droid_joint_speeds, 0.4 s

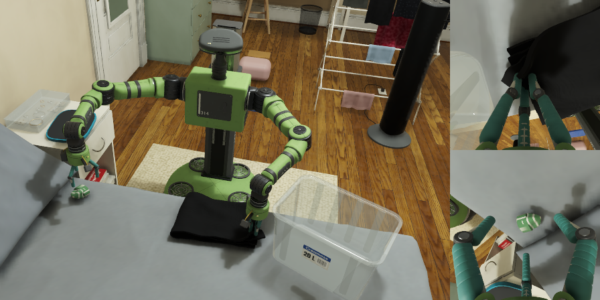R joints 100 60 -104 68 -83 86 -72, 525 -451 124, 0 0 -100, 98 -18 0, 102. L joints 90 39 -103 71 94 -78 -143, 570 262 51, 0 0 -100, 9 -100 0, 14. Torso joints 375. Camera 1692 281 1222, -80 -11 -58, -18 98 6

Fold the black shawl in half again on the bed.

[0.00, 0.00, 0.00, 0.00, 0.00, 0.00, 0.00, 0.00, 0.04, -0.55, -0.07, -0.43, -0.15, -0.24, -0.13, 0.92, 0.000]
